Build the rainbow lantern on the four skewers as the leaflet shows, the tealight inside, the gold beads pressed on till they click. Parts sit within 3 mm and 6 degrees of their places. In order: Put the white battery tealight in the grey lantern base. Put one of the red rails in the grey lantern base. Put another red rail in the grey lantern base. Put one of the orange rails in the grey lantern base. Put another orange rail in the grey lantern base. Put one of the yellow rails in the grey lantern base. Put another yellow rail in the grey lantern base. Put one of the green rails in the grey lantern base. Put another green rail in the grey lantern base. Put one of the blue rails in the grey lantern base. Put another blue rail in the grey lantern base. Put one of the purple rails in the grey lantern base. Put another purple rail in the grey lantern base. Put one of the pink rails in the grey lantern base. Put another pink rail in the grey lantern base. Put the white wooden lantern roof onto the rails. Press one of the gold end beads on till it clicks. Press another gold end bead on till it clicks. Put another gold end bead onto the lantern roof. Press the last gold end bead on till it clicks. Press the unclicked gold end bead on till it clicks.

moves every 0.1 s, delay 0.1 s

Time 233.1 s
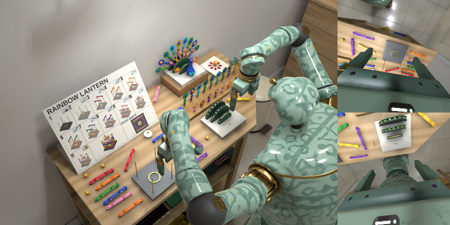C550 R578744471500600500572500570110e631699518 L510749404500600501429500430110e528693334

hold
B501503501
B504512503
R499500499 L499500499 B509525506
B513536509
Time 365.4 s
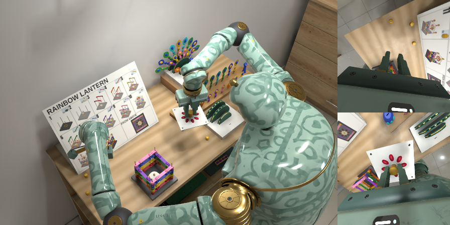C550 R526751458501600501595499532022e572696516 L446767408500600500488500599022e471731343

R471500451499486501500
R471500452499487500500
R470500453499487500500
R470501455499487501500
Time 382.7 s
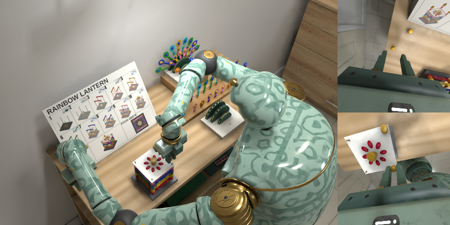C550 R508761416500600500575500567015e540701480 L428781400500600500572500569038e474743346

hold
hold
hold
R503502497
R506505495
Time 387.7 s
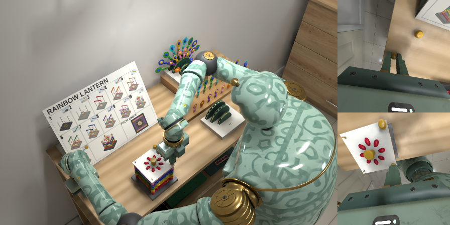C550 R509763414499600500575501566000e539702479 L427796399500600500572500569015e477751347

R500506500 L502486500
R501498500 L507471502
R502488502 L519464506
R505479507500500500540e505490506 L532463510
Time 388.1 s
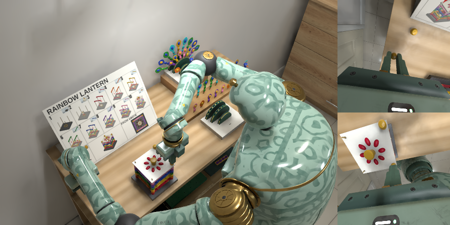C550 R509762415500600500575500567000e539702479 L430789400499600500572500569016e476748346

R511482518e510493518 L539463512500501499500
R515491529 L542465513
R519503536 L542466514500501499500
R521513538 L542466513500501499500
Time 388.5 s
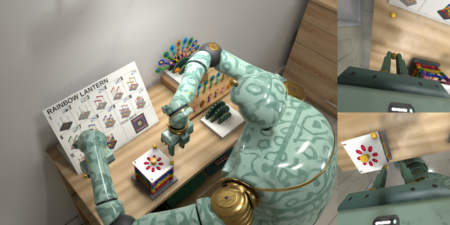C550 R515756424499600500575500567040e544698487 L446773405499600500573500569015e474740341

R520520537 L542466512499501499500
R518523535 L542469512499501498500
R514520527 L541478512500501498500e496473507
R510514518 L538488511500501499500
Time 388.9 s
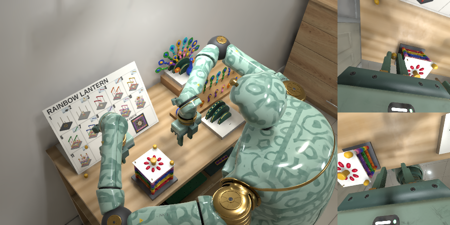C550 R523765440500600500575500567040e554703502 L464759411499600500574500567015e471728342

R505507508 L529500508
R502502502 L520509506
L510510503
L503506501
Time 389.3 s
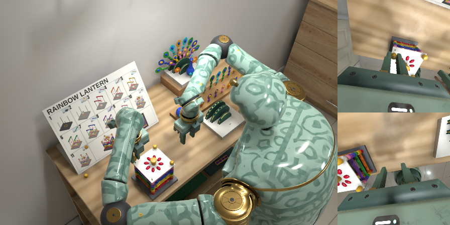C550 R525768443500600500575500567040e557705507 L475760414500600500575500567015e470724345

hold
L501500500
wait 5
L501499499
hold
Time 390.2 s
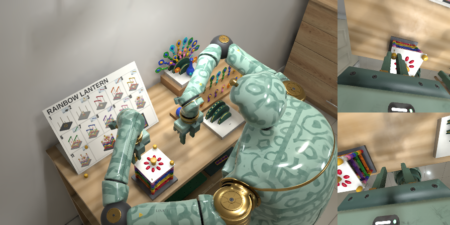C550 R525768443500600500575500567040e557705506 L475761414500600500574500567015e470725345

L501500500
L501500500
hold
L500501500
L499504502
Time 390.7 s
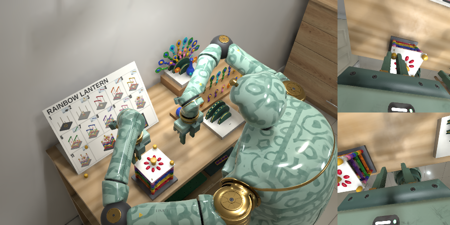C550 R525768443500600500575500567040e557705506 L476761414500600500574500567015e470725345

L499509502
L500514501
L500513500
L501507499
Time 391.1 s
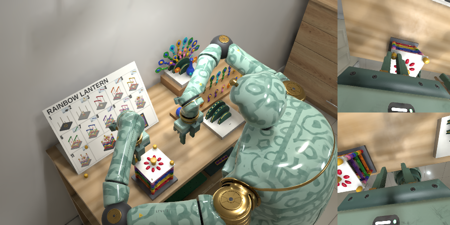C550 R525768443500600500575500567040e557705506 L475764415500600500574500567015e471728345

hold
hold
L501501499500500499510
L502501499500500499509
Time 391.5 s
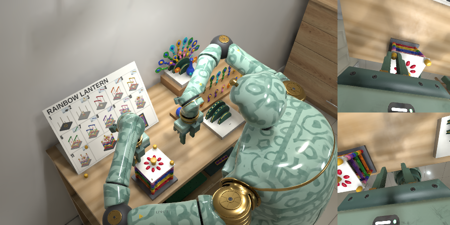C550 R525768443500600500575500567040e557705506 L475766415500600500574500567015e471729345

hold
hold
L500493501
L498483502
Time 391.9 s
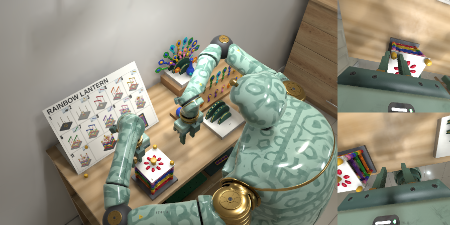C550 R525768443500600500575500567040e557705506 L475766415500600500574500567024e471730345

L498482501
L500491500
hold
hold
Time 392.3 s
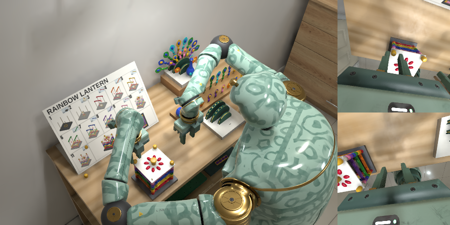C550 R525768443500600500575500567040e557705506 L475761415501600500574500567024e470725346

hold
L501499500500500501476
hold
L500499500500500500500
hold
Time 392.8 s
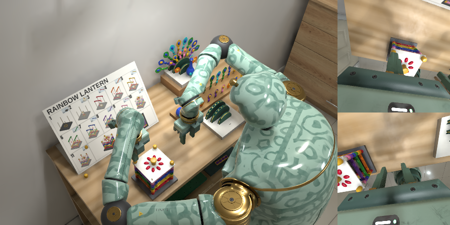C550 R525768443500600500575500567040e557705506 L475761415500600500574500567000e470725346

L500502500
L501505500
L501506500
L501506499
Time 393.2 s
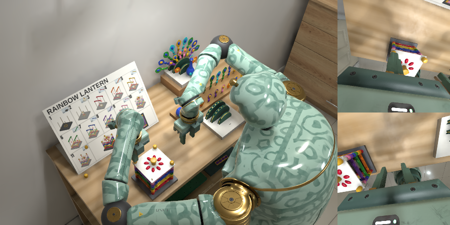C550 R525768443500600500575500567040e557705506 L475762416500600500574500567000e470726346

L501509499
L501511499
L501512499
hold
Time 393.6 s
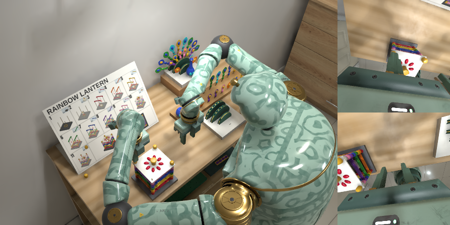C550 R525768443500600500575500567040e557705506 L475762416499600501574500567000e471726345

hold
L501505499
L500498499
L497487499
L492478500500498500538
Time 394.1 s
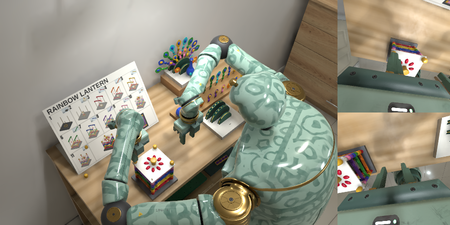C550 R525768443500600500575500567040e557705507 L474761415500600500574500567000e470726346

L478482501500494500500
L463493502500491500500
L455507503500489500500e500509509
L453517503500488500500e501518511
